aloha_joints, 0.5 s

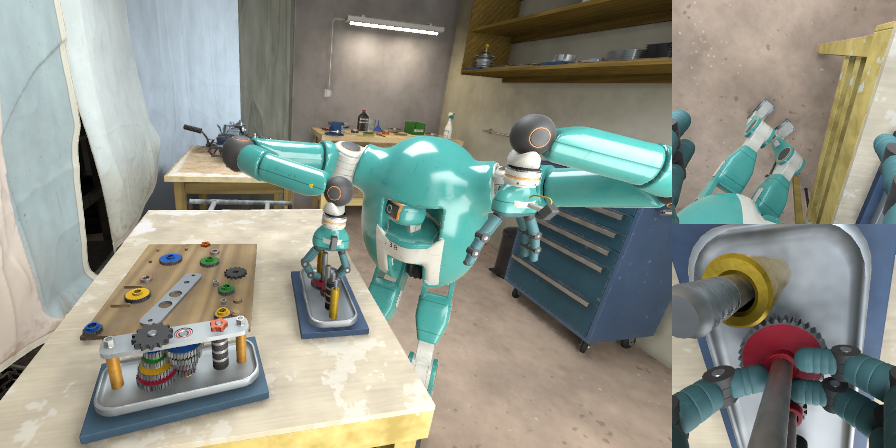R joints 107 68 -80 139 82 -84 -29, 365 -151 44, 11 -4 -99, -57 82 -10, 13, tips 0 -18 130, 12 15 131, -12 10 131. L joints 114 89 -57 131 -62 100 26, 358 231 217, 0 0 -100, 69 -73 0, 126, tips 0 75 145, 12 -74 147, -12 -74 147. Torso joints 387. Base. Camera 1079 185 503, -85 -38 -36, -43 90 7
[1.996, 1.554, -0.990, 2.286, -1.089, 1.740, 0.457, 1.00, 0.000, 0.075, 0.145, 0.012, -0.074, 0.147, -0.012, -0.074, 0.147, 1.859, 1.188, -1.390, 2.433, 1.429, -1.470, -0.500, 0.10, 0.000, -0.018, 0.130, 0.012, 0.015, 0.131, -0.012, 0.010, 0.131, 0.387, 0.000, 0.000, 0.000]

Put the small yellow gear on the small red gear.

[1.998, 1.554, -0.989, 2.285, -1.088, 1.742, 0.458, 1.00, 0.000, 0.075, 0.145, 0.012, -0.074, 0.147, -0.012, -0.074, 0.147, 2.020, 1.248, -1.294, 2.425, 1.672, -1.533, -0.545, 0.32, 0.000, -0.029, 0.130, 0.012, 0.028, 0.131, -0.012, 0.029, 0.131, 0.387, 0.000, 0.000, 0.000]
